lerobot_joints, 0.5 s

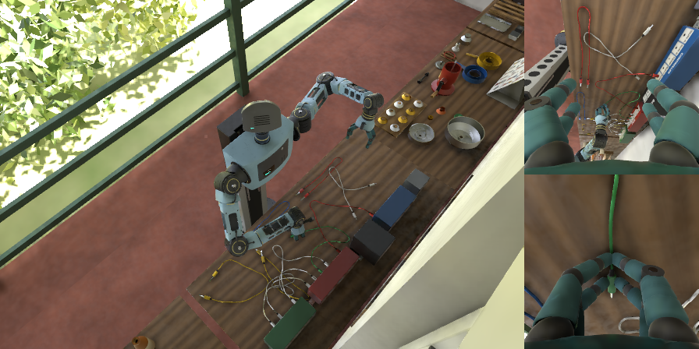R joints 38 32 -77 113 43 -87 101, 328 -58 816, 3 5 -100, 90 -43 0, 0, tips 19 -5 132, 19 6 132, -19 11 131, -19 -10 130. L joints 97 109 -76 121 114 -103 -152, 302 409 1137, 5 -26 -96, 98 17 0, 88, tips 19 52 131, 19 -52 131, -19 -52 131, -19 52 131. Torso joints 757. Base. Camera 780 -662 2594, -40 35 -85, 71 70 -5
{"right_j1.pos": 37.5, "right_j2.pos": 32.5, "right_j3.pos": -77.2, "right_j4.pos": 113.3, "right_j5.pos": 42.6, "right_j6.pos": -87.1, "right_j7.pos": 100.9, "right_grip.pos": 0, "right_thumb_x.pos": 18.7, "right_thumb_y.pos": -4.7, "right_thumb_z.pos": 131.6, "right_index_x.pos": 18.6, "right_index_y.pos": 6.2, "right_index_z.pos": 132.0, "right_middle_x.pos": -18.6, "right_middle_y.pos": 10.8, "right_middle_z.pos": 130.6, "right_ring_x.pos": -18.6, "right_ring_y.pos": -10.3, "right_ring_z.pos": 130.5, "left_j1.pos": 97.4, "left_j2.pos": 109.0, "left_j3.pos": -75.6, "left_j4.pos": 121.2, "left_j5.pos": 113.7, "left_j6.pos": -102.8, "left_j7.pos": -152.4, "left_grip.pos": 79, "left_thumb_x.pos": 18.5, "left_thumb_y.pos": 52.3, "left_thumb_z.pos": 130.8, "left_index_x.pos": 18.6, "left_index_y.pos": -52.2, "left_index_z.pos": 131.0, "left_middle_x.pos": -18.6, "left_middle_y.pos": -52.3, "left_middle_z.pos": 131.3, "left_ring_x.pos": -18.6, "left_ring_y.pos": 52.4, "left_ring_z.pos": 131.0, "t1.pos": 757.4, "forward.pos": 0.0, "left.pos": 0.0, "turn_left.pos": 0.0}

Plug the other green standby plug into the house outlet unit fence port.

{"right_j1.pos": 39.7, "right_j2.pos": 35.3, "right_j3.pos": -73.8, "right_j4.pos": 119.1, "right_j5.pos": 46.9, "right_j6.pos": -91.7, "right_j7.pos": 100.8, "right_grip.pos": 0, "right_thumb_x.pos": 18.7, "right_thumb_y.pos": 15.4, "right_thumb_z.pos": 120.6, "right_index_x.pos": 18.6, "right_index_y.pos": -21.9, "right_index_z.pos": 113.6, "right_middle_x.pos": -18.6, "right_middle_y.pos": -16.3, "right_middle_z.pos": 115.9, "right_ring_x.pos": -18.6, "right_ring_y.pos": 14.8, "right_ring_z.pos": 116.6, "left_j1.pos": 97.4, "left_j2.pos": 109.0, "left_j3.pos": -75.5, "left_j4.pos": 121.3, "left_j5.pos": 113.7, "left_j6.pos": -102.8, "left_j7.pos": -152.4, "left_grip.pos": 79, "left_thumb_x.pos": 18.5, "left_thumb_y.pos": 51.9, "left_thumb_z.pos": 131.6, "left_index_x.pos": 18.6, "left_index_y.pos": -52.2, "left_index_z.pos": 131.0, "left_middle_x.pos": -18.6, "left_middle_y.pos": -52.2, "left_middle_z.pos": 131.3, "left_ring_x.pos": -18.6, "left_ring_y.pos": 52.2, "left_ring_z.pos": 131.1, "t1.pos": 757.4, "forward.pos": 0.0, "left.pos": 0.0, "turn_left.pos": 0.0}
